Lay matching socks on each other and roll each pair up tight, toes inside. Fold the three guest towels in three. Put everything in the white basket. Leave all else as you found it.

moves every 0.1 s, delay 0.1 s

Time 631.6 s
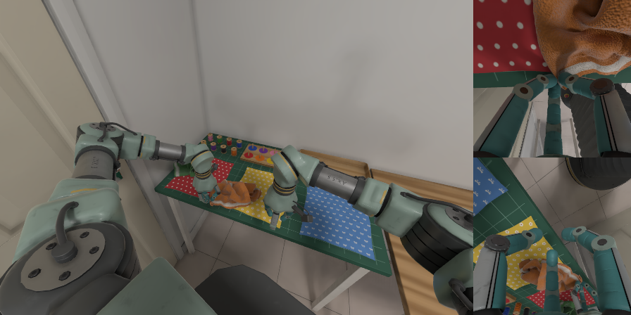C540 R534629329500600500400500491031t500476646i520512647m480512647e583566279 L470655368500600500599500510004t500519646i505502648m495501648e414563339 E537539

L504480500500502500500
L505480500500503500500
L506481500499504500500
L507482500500504500500
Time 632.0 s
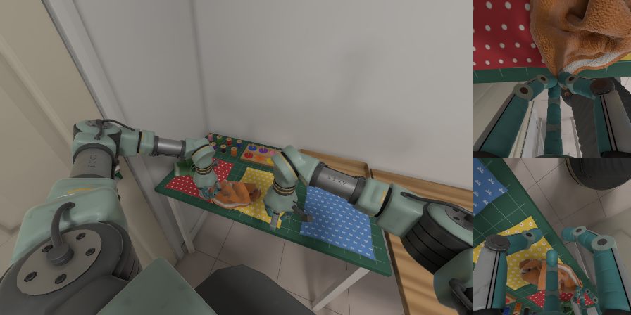C540 R534629329500600500400500491031t500476646i520512647m480512647e583566279 L471649369499600500600501508004t500519646i505502648m495501648e414561339 E537539

L508482500500504500500
L509482501500504500500e507491505
L510481501500504500500
L511482501500504500500
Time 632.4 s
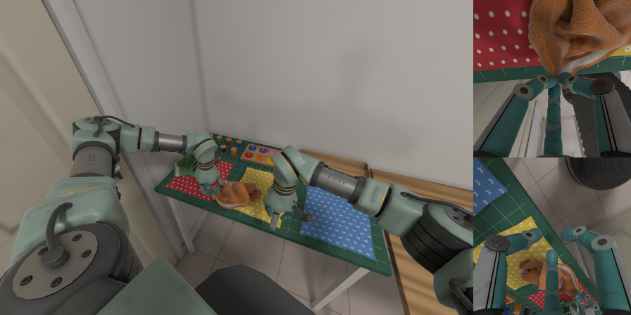C540 R534629329500600500400500491031t500476646i520512647m480512647e583566279 L473644369500600500600500504004t500519646i504502648m495501648e414559340 E537539

L512482501500504500500
L511484501500504500500
L511485501500504500500
L510488501
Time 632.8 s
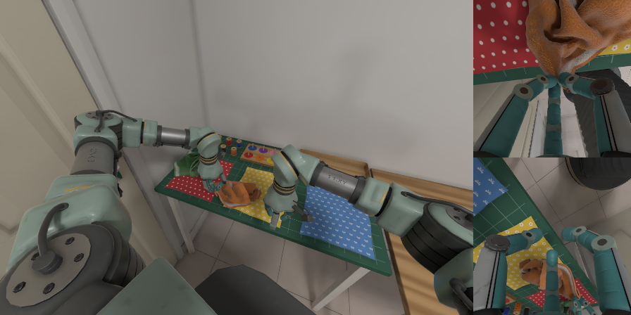C540 R534629329500600500400500491031t500476646i520512647m480512647e583566279 L477639370500600500600500500004t500519646i504501648m494501648e417556341 E537539

L508490500500503500500
L506493500
hold
hold
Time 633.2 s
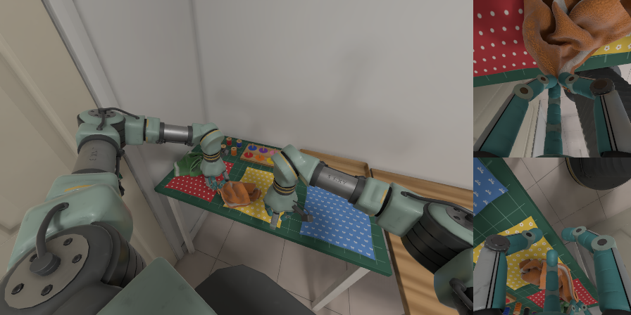C540 R534629329500600500400500491031t500476646i520512647m480512647e583566279 L479636370500600500600500497004t500519646i504501648m494501648e418555342 E537539

hold
L502495499
L505491499
L509485500
L512481501501499500500
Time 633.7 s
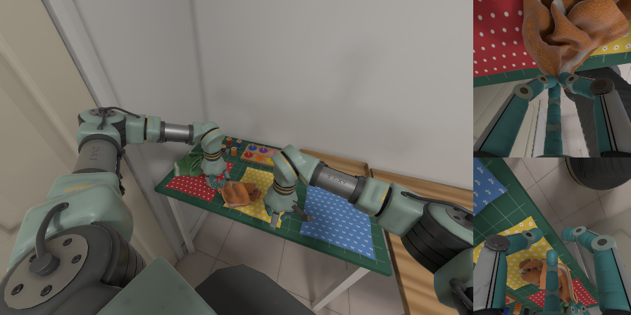C540 R534629329500600500400500491031t500476646i520512647m480512647e583566279 L480635371500600499600500496004t500519646i504501648m494501648e419555342 E537539

L515477501
L516475502
L516473502500499500500
L516472502
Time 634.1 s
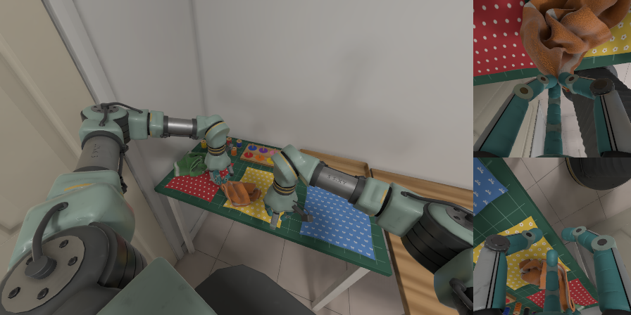C540 R534629329500600500400500491031t500476646i520512647m480512647e583566279 L484629371500600500600500497004t500519646i504501648m494501648e421553344 E537539

L516472502500499500500
L515472501500499500500
L514471501
L513471501501499500500
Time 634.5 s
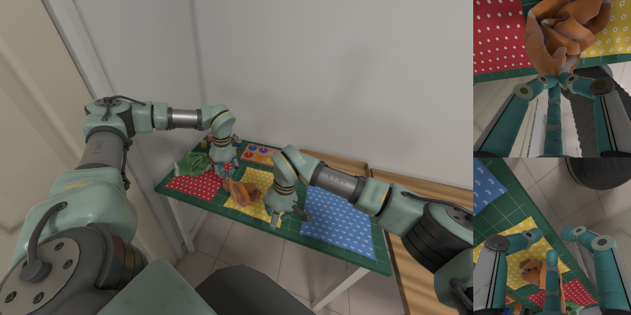C540 R534629329500600500400500491031t500476646i520512647m480512647e583566279 L489621373500600500600500498004t500519646i504501648m494501648e425549345 E537539

L513470501501499500500
L512470501502498500500
L512470500
L512470500503499500500
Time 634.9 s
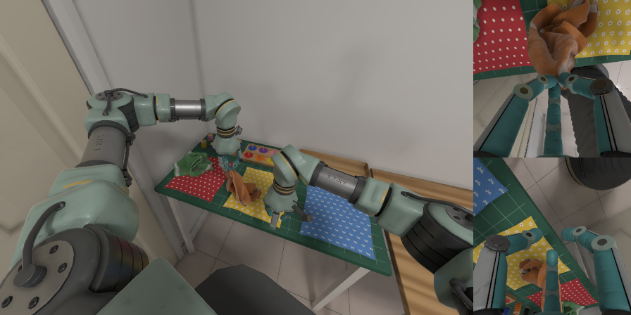C540 R533629329500600500400500491031t500476646i520512647m480512647e583566279 L493612373500600501600500500004t500519646i504501648m494501648e428546346 E537539

L511470500503499500500
L510469500503499500500
L510469500503499500500
L510468500503499500500
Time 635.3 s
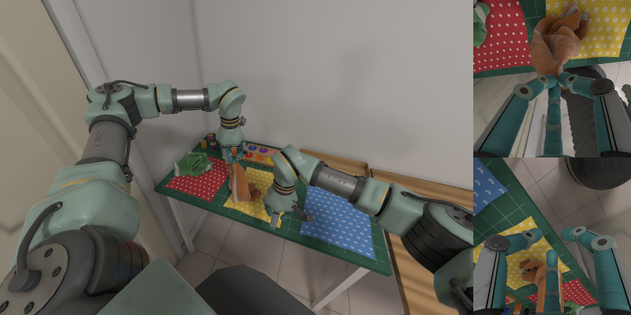C538 R532630334500600500401500489031t500476646i520512647m480512647e582567285 L494604379500600504600500502004t500519646i504502648m494501648e428542350 E537539

L509468500503499500500
L509468500503499500500
L508468500503499500500
L507469500503499500500
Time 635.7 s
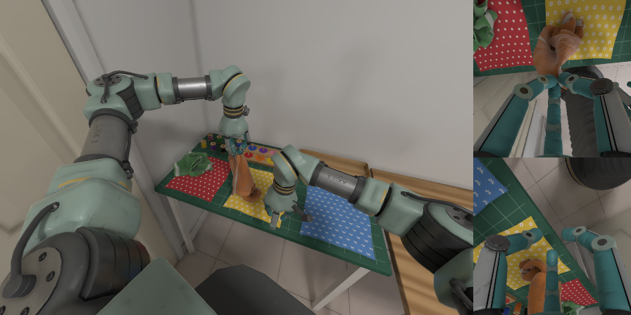C538 R532630334500600500401500489031t500476646i520512647m480512647e582567285 L497595379500600507600500503004t500519646i504502648m494501648e431537350 E537539

L506468499503499500500
L506468499503499500500
L505468498504499500500
L505468498504500500500
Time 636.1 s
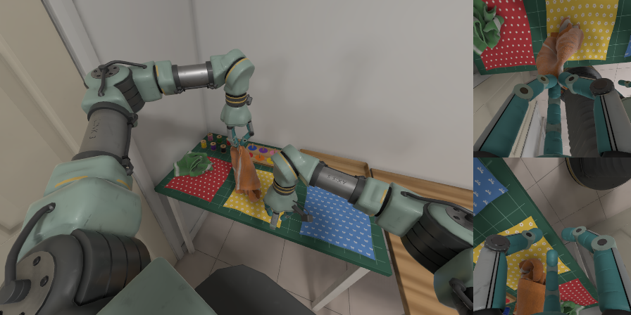C538 R532630334500600500401500489031t500476646i520512647m480512647e582567285 L499585380500600510600500505004t500519646i504502648m495501648e433532350 E537539

L504468498504500500500
L504468498504500500500
L503468498504500500500
L503468498
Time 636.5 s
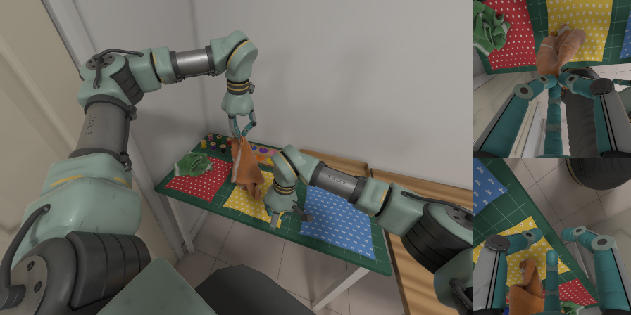C538 R532630334500600500401500489031t500476646i520512647m480512647e582567285 L500576380500599514600500505004t500519646i504502648m495501648e434527349 E537539

L503468498503500500500
L503468498504500500500
L503468498504500500500
L503467498504500499500
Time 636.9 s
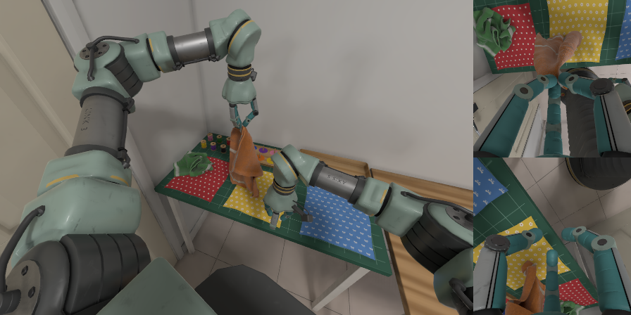C538 R532630334500600500401500489031t500476646i520512647m480512647e582567285 L501566380500598517600499505004t500519646i504502648m495501648e435522348 E537539

L502467498504500500500
L502467498504500500500
L501469498
L501472498503500500500
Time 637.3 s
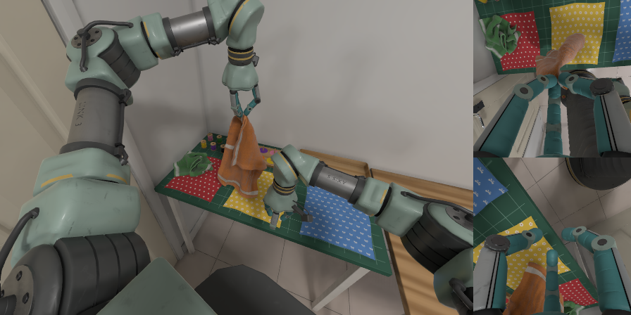C538 R532630334500600500401500489031t500476646i520512647m480512647e582567285 L501557380500598521600499505004t500519646i504502648m495501648e437517346 E537539

L501476498
L501480498502500500500
hold
L500492498
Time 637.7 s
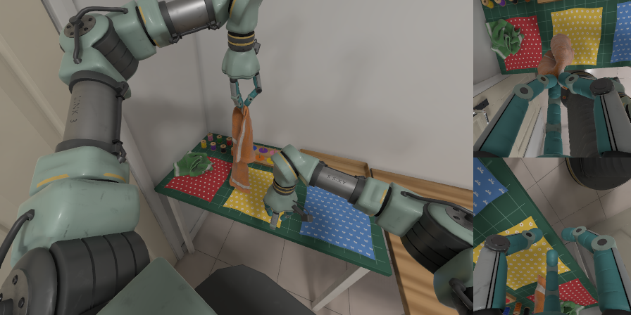C538 R532630334500600500401500489031t500476646i520512647m480512647e582567285 L502550380500597524600499505004t500519646i504502648m495501648e438512344 E537539

L500496498501500500500
hold
hold
hold
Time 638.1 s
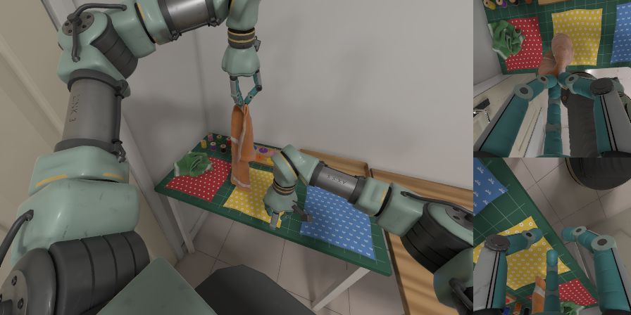C538 R532630334500600500401500489031t500476646i520512647m480512647e582567285 L502549380500597524600499505004t500519646i504502648m495501648e438511343 E537539

hold
hold
hold
hold
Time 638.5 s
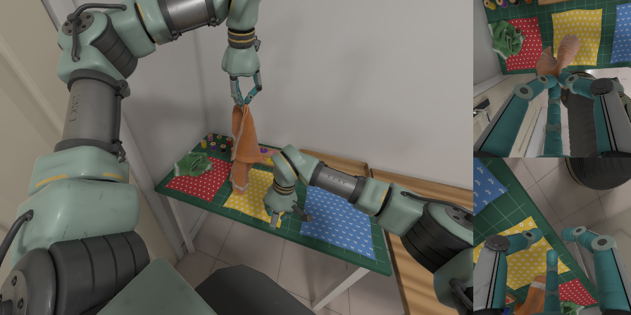C538 R532630334500600500401500489031t500476646i520512647m480512647e582567285 L502549380500597524600499505004t500519646i504502648m495501648e438511343 E537539

hold
hold
hold
hold
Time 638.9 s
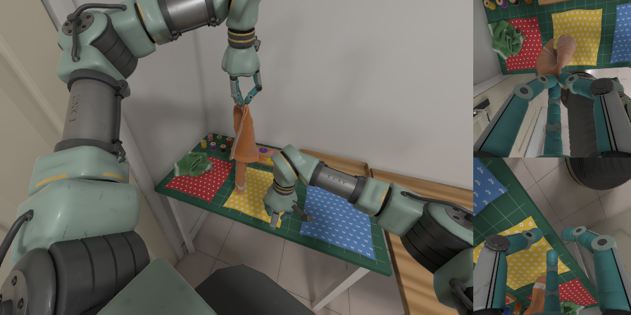C538 R532630334500600500401500489031t500476646i520512647m480512647e582567285 L502549380500597524600499505004t500519646i504502648m495501648e438511343 E537539

hold
B502496496
B507488488
B513476478
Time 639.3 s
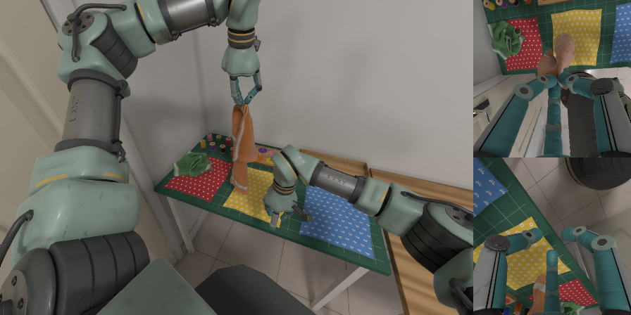C540 R534629328501600500400501491031t500476646i520512647m480512647e584566279 L504549375501597524600498503004t500519646i504502648m495501648e440511339 E537539

B518465468
B522455459
B526447452
B529441447
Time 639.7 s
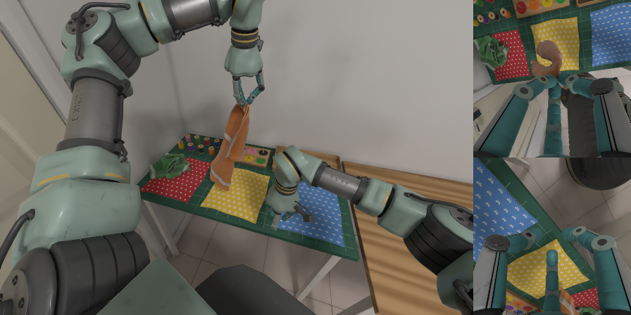C540 R541631327500600500400500493031t500476646i520512647m480512647e586568278 L512550375501597524600499501004t500519646i504502648m494501648e443512340 E537539

B530438444
B530437442
B530437443
B529440445
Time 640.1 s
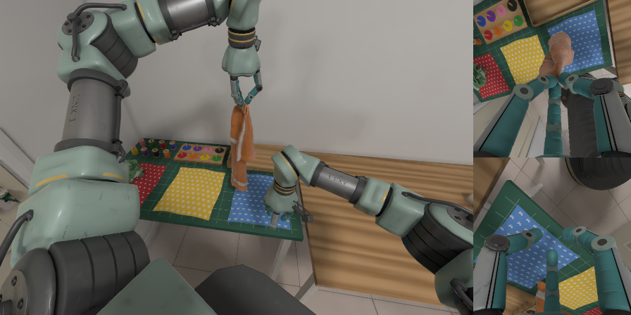C539 R538629328500600500400500493031t500476646i520512647m480512647e582566279 L510549376501597524600499500004t500519646i504502648m494501648e438511341 E537539

B526446450
B523453456
B519462465
B514472475
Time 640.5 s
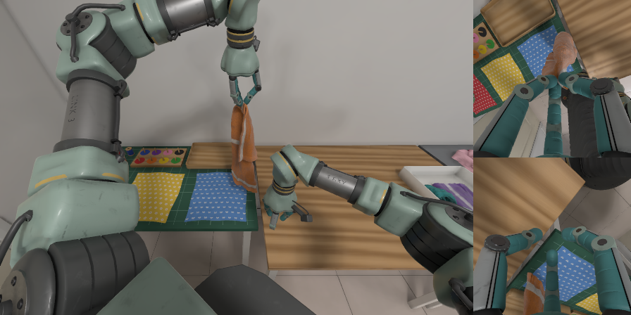C540 R539635332500600500400500491031t500476646i520512647m480512647e584572283 L510554379500597524600499502004t500519646i504502648m494501648e440516343 E537539

B508484485
B505493494
B507494499
B514487501
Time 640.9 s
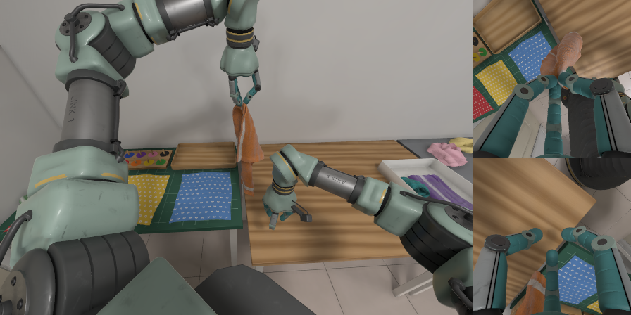C539 R530631332500600500400500491031t500476646i520512647m480512647e579568283 L500550378500597525600499503004t500519646i504502648m494501648e435513343 E537539

B523477500
B531468499
B538461499
B543455499
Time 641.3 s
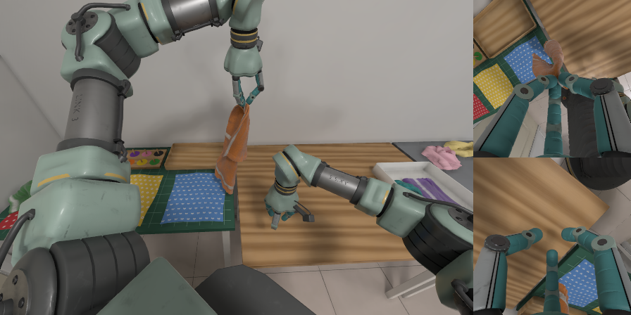C539 R539629330501600500400501490031t500476646i520512647m480512647e587566280 L509549377501597524600499504004t500519646i504502648m494501648e444511340 E537539

B547452499
L494498499500500499500 B549450499
B549450500
B548451500
